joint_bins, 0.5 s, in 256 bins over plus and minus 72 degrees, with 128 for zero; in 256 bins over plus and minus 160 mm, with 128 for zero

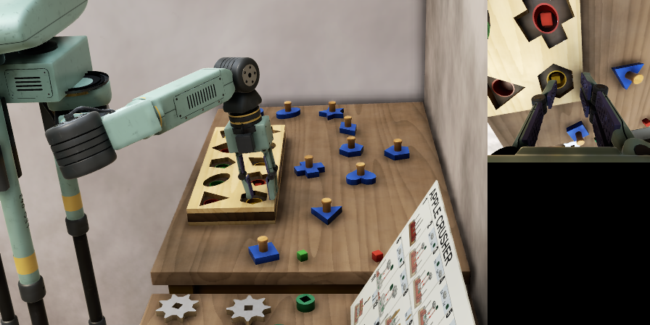R joints 74 105 -75 131 -76 88 -27, 597 -35 62, 13 -1 -99, 99 -6 13, 38. Torso joints 591. Base. Camera 830 -1421 751, -17 90 -41, 99 15 -8

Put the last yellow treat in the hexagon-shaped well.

129 129 124 133 114 121 143 143 128 128 128 128
